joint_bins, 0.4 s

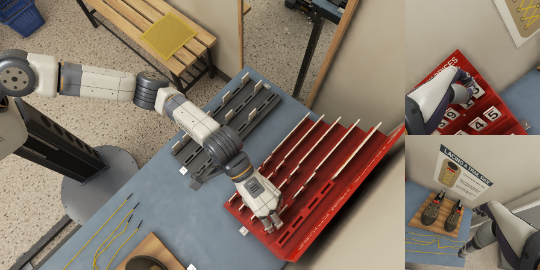R joints 125 18 -83 94 -91 97 -104, 498 6 506, 0 0 -100, 100 0 0, 96, tips 15 -12 123, 21 106 124, 4 106 125, -13 107 122, -28 104 102. L joints 31 49 -2 78 52 -49 -7, 680 528 208, 42 2 -91, -90 -4 -42, 0, tips 19 -60 115, 23 -74 128, 3 -68 129, -9 -33 67, -20 -33 62. Torso joints 723. Base. Camera 713 439 990, -37 10 -92, 55 82 -13

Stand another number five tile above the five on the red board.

128 128 128 128 128 128 128 255 128 128 128 128 128 128 128 128 128 128 128 128 128 128 128 126 126 128 131 119 129 135 1 128 128 128 128 128 128 128 128 128 128 128 128 128 128 128 128 128 128 128
